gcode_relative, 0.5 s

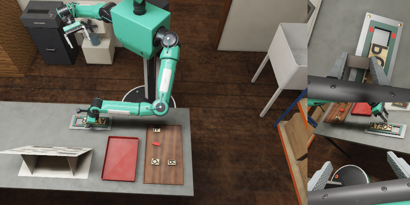R 360 -254 385, 26 72 -65, 88 -46 -15, 110. L 676 21 80, 33 -35 -88, -77 -63 -4, 44. Base. Camera 1016 796 1405, -45 -33 -83, -59 81 0

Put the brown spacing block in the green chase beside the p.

T1 G91 G1 X-0.1 Y-0.3 Z-0.1
T2 G91 G1 X0.3 Y-74.7 Z-13.5 A-2.4 B-0.1 C-4.9 S28.9
